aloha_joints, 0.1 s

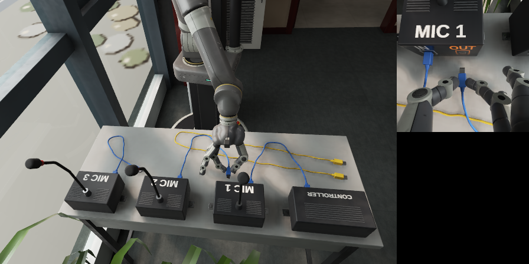R joints -8 28 29 118 122 -26 -3, 572 283 52, 43 11 -90, 15 -99 -5, 11, tips 0 -20 175, 30 90 178, 0 15 177, -30 91 178. Torso joints 654. Base. Camera 1075 400 831, -61 -27 -74, -32 95 -8
[-0.132, 0.497, 0.511, 2.060, 2.131, -0.462, -0.049, 0.07, 0.000, -0.020, 0.175, 0.030, 0.090, 0.178, 0.000, 0.015, 0.177, -0.030, 0.091, 0.178, 0.654, 0.000, 0.000, 0.000]

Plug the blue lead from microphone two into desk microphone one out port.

[-0.122, 0.524, 0.521, 2.018, 2.153, -0.484, -0.079, 0.00, 0.000, -0.008, 0.171, 0.030, 0.093, 0.177, 0.000, -0.002, 0.170, -0.030, 0.093, 0.177, 0.654, 0.000, 0.000, 0.000]
